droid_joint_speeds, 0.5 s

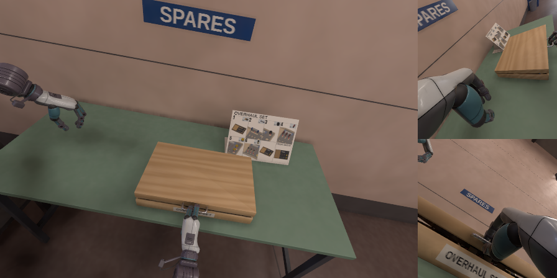R joints 66 76 -83 105 -101 -52 168, 686 -365 94, 84 39 -39, 35 16 92, 0, tips 21 48 152, 29 66 154, 6 68 153. L joints 134 72 -97 132 76 -66 46, 593 229 321, -1 0 -100, -94 34 1, 25, tips 22 -35 153, 30 -81 155, 6 -81 154. Torso joints 455. Base. Camera 296 -562 928, 67 31 -67, 52 -84 13

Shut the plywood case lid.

[-0.02, -0.03, -0.01, -0.04, -0.03, -0.05, 0.01, 1.00, 0.000, 0.000, 0.000, 0.000, 0.000, 0.000, 0.000, 0.000, 0.000, 0.00, 0.00, 0.00, 0.00, 0.00, 0.00, 0.00, 0.79, 0.000, 0.000, 0.000, 0.000, 0.000, 0.000, 0.000, 0.000, 0.000, 0.000, 0.000, 0.000, 0.000]
